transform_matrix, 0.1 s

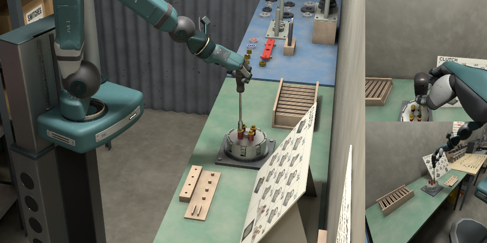R 425 288 282, 3 56 -83, 100 -4 1, 23, tips 16 26 124, 24 65 125, 6 64 125. Base. Camera 1182 -1097 1041, -50 71 -50, 83 56 -2
matrix: 0.027 0.999 0.031 0.425 0.829 -0.040 0.557 0.288 0.558 0.011 -0.830 0.282; gripper: 0.023; thumb: 0.016 0.026 0.124; index: 0.024 0.065 0.125; middle: 0.006 0.064 0.125
base: 0.000 0.000 0.000

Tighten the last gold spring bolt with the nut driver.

matrix: -0.175 0.983 -0.063 0.426 0.925 0.186 0.332 0.290 0.338 0.000 -0.941 0.282; gripper: 0.008; thumb: 0.015 0.033 0.123; index: 0.023 0.060 0.124; middle: 0.006 0.061 0.123
